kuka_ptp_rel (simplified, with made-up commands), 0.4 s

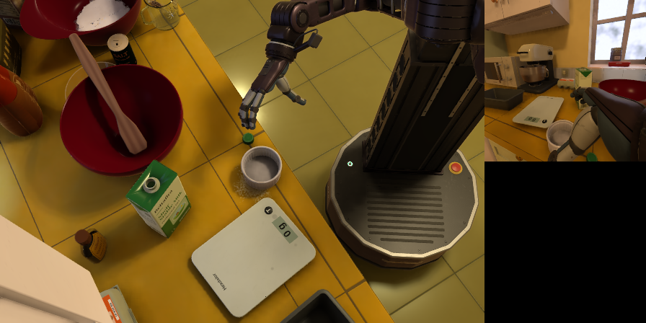R joints -49 8 81 129 91 -57 15, 172 -447 148, 66 31 -68, 58 -79 20, 81, tips 13 -25 95, 18 105 94, 4 107 93, -11 108 91, -25 102 73. Torso joints 758. Camera 684 -440 1105, -39 -7 -92, -7 100 -5

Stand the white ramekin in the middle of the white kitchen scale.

PTP_REL {A1 6.03, A2 1.19, A3 -6.55, A4 -6.16, A5 -10.79, A6 4.77, A7 4.27}
SET_thumb({thumb_x 0.0, thumb_y -8.3, thumb_z -5.1})
SET_index({index_x 0.0, index_y 6.0, index_z -4.0})
SET_middle({middle_x 0.2, middle_y 3.1, middle_z -0.7})
SET_little({little_x -0.1, little_y 0.9, little_z 0.1})
